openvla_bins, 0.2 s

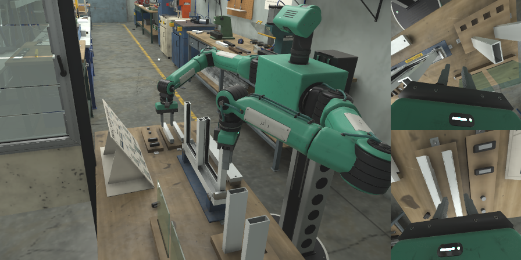R -153 -33 1622, -2 90 44, -95 11 -28, 40. L 99 101 931, -2 90 44, -30 42 -86, 30. Base. Camera 1577, 2 -90 -44

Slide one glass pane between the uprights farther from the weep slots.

128 128 128 128 128 128 92 106 138 118 128 153 140 69 128 128 128
